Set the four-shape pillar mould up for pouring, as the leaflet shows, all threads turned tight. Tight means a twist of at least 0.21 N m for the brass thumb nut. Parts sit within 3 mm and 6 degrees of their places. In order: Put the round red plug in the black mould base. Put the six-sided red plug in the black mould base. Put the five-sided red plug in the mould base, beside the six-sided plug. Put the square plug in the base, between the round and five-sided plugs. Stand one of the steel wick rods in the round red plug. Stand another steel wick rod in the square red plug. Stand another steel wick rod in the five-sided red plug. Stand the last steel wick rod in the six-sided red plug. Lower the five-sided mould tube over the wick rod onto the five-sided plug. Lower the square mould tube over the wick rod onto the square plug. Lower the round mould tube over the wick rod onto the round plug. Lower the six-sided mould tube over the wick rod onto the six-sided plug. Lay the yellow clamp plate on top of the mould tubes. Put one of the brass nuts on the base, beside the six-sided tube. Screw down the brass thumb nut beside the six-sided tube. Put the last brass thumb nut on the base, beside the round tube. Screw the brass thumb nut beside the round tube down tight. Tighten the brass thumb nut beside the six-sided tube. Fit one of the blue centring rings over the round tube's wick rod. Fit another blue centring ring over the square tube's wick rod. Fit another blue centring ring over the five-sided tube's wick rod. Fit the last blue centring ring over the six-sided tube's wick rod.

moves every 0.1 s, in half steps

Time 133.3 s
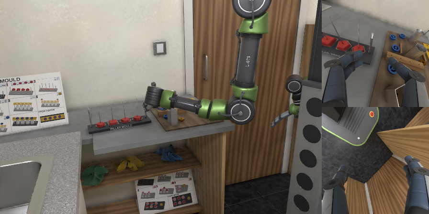C519 R646638539474595517413469539126t500425646i512574647m488574647e720565497 L482603556465555576587488548057t500538646i512464647m488464647e566583477

L524494496474476472500
L524494498474476470500
L522494498472476470500
L522496498470476469500
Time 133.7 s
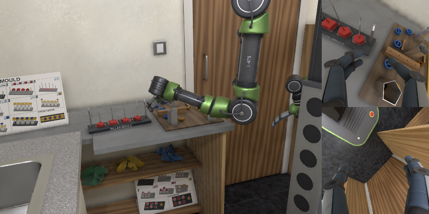C519 R646638539474595517413469539126t500425646i512574647m488574647e720565497 L486602556467571562577483562057t500538646i512464647m488464647e568583477

L522496498470478471500
L524496498470478471500
L524494498472478472500
L524496498472478470500
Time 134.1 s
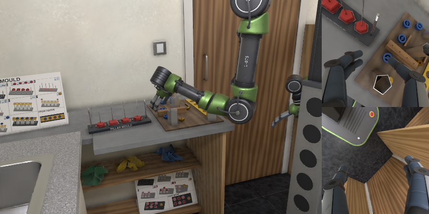C519 R646638539474595517413469539126t500425646i512574647m488574647e720565497 L489602555472584547567482572057t500538646i512464647m488464647e566583478

L524496498472478470500
L526496498470478471500
L531496494470478471500
L537496493468478473500
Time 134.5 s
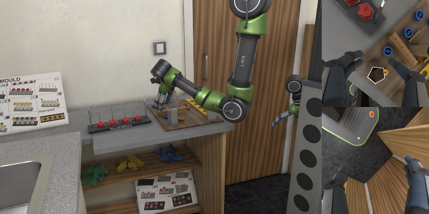C519 R646638539474595517413469539126t500425646i512574647m488574647e720565497 L494602554483595527553486584057t500538646i512464647m488464647e563583481

L543496491468478475500
L547496490468478475500
L547496490470478477500
L541496491474482480500
